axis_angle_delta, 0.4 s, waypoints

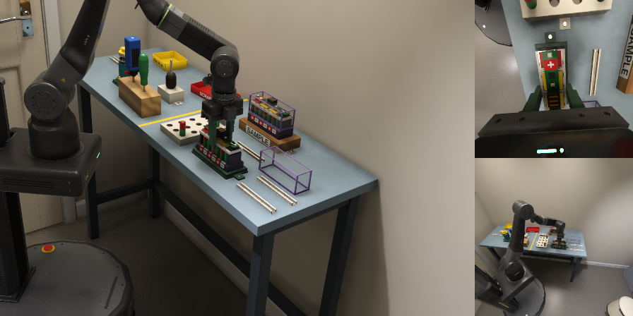R 561 -63 78, 0 -1 -100, 77 63 0, 46. Base. Camera 628 -1509 849, -1 87 -50, 100 5 7

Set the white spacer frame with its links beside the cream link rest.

position: 1.1 -1.8 3.0; rotation: -0.05 -0.99 -0.15 0.1; gripper: 3.8
base: 0.0 0.0 0.0
